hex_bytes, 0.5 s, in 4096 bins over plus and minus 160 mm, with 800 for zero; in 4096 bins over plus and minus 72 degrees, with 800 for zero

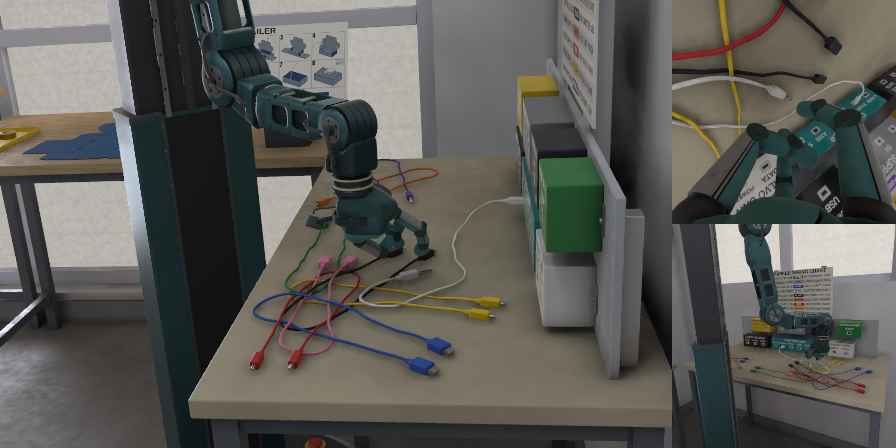R 70 497 1271, 49 77 42, 58 -64 50, 37, tips 0 29 107, 23 13 152, -22 13 152. Base. Camera 554, -2 33 94, 100 7 0

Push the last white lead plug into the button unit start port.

8886FB9E280073B8EABF9800800800800800800800800800800800800
